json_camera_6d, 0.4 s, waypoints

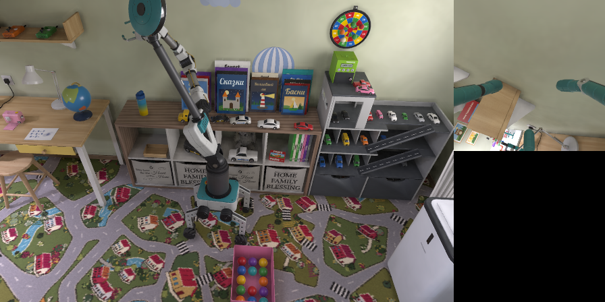R -671 -817 2182, -72 -37 59, 9 79 60, 82, tips 0 -47 199, 41 24 200, -41 23 200. Base. Camera 2213, 0 -75 -66
{"arm": {"position": [-0.671, -0.817, 2.182], "rotation": [0.693, -0.484, 0.534, 0.087, 0.792, 0.605], "gripper": 0.082, "thumb": [0.000, -0.047, 0.199], "index": [0.041, 0.024, 0.200], "middle": [-0.041, 0.023, 0.200]}, "base": [0.000, 0.000, 0.000]}

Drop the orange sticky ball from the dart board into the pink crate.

{"arm": {"position": [-0.670, -0.817, 2.182], "rotation": [0.693, -0.485, 0.533, 0.087, 0.790, 0.607], "gripper": 0.082, "thumb": [0.000, -0.047, 0.199], "index": [0.041, 0.024, 0.200], "middle": [-0.042, 0.024, 0.200]}, "base": [-0.099, 0.000, 0.022]}
